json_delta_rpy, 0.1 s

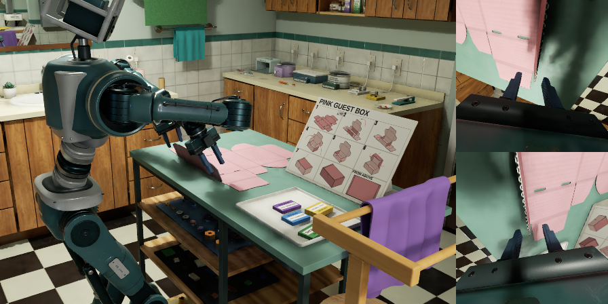R 403 -144 67, 38 -25 -89, 93 10 36, 42. L 410 168 69, 36 22 -91, -93 16 -33, 41. Base. Camera -438 -1459 641, 53 78 -32, 83 -56 0

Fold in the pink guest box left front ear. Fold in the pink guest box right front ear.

{"right": {"position": {"x": 0.8, "y": -0.6, "z": -1.1}, "rotation": {"roll": -0.2, "pitch": -0.2, "yaw": 0.1}, "grip": 0.02}, "left": {"position": {"x": 0.5, "y": -0.6, "z": -0.9}, "grip": 0.01}}
